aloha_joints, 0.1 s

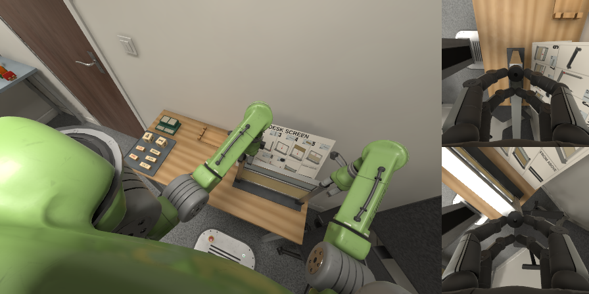R joints 11 -32 92 50 56 -143 89, 449 -269 1037, 0 0 -100, 71 -70 0, 24, tips 17 -20 147, 18 20 147, -18 7 143, -18 -7 143. L joints -20 -23 83 53 61 -148 -100, 451 60 1037, 0 0 -100, 100 -1 0, 24, tips 19 20 147, 18 -20 147, -18 -7 143, -18 7 143. Torso joints 826. Base. Camera 96 26 1659, 49 21 -85, 40 -92 0
[-0.353, -0.396, 1.443, 0.922, 1.058, -2.588, -1.742, 0.19, 0.019, 0.020, 0.147, 0.018, -0.020, 0.147, -0.018, -0.007, 0.143, -0.018, 0.007, 0.143, 0.193, -0.554, 1.605, 0.874, 0.981, -2.490, 1.560, 0.19, 0.017, -0.020, 0.147, 0.018, 0.020, 0.147, -0.018, 0.007, 0.143, -0.018, -0.007, 0.143, 0.826, 0.000, 0.000, 0.000]

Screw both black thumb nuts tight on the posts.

[-0.354, -0.398, 1.454, 0.909, 1.039, -2.571, -1.688, 0.22, 0.019, 0.024, 0.147, 0.018, -0.023, 0.147, -0.018, -0.012, 0.144, -0.018, 0.012, 0.143, 0.197, -0.546, 1.591, 0.885, 0.990, -2.498, 1.495, 0.23, 0.017, -0.023, 0.147, 0.018, 0.024, 0.147, -0.018, 0.013, 0.144, -0.018, -0.012, 0.144, 0.826, 0.000, 0.000, 0.000]
